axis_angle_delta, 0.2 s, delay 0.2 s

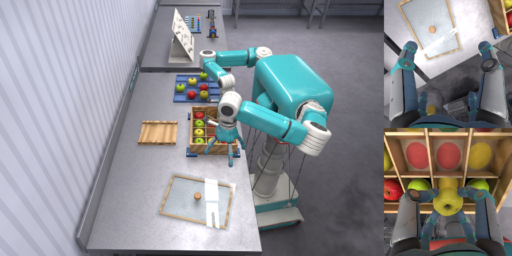R 327 -29 100, -5 2 -100, -84 -54 3, 47, tips 0 -30 122, 31 0 123, 0 30 122, -31 0 122. L 467 386 295, 0 0 -100, 0 -100 0, 126, tips 0 73 123, 73 0 123, 0 -73 123, -73 0 123. Base. Camera 730 1081 1067, -14 -73 -67, -98 20 0

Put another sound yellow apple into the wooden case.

right position: 0.0 0.0 -4.0; rotation: -0.87 -0.49 0.07 0.5; gripper: 3.3; thumb: 0.0 1.3 -0.4; index: -2.0 -0.2 -0.7; middle: 0.0 -1.9 -0.6; ring: 2.0 -0.2 -0.7
left position: 0.0 0.0 0.0
base: 0.0 0.0 0.0
